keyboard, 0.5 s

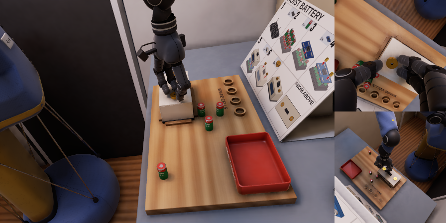R -34 385 553, 1 100 0, -48 0 88, 30, tips 0 -27 176, 15 25 178, -15 25 178. Base. Camera 515, -9 64 76, 99 15 0

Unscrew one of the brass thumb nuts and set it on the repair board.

> a3 e51
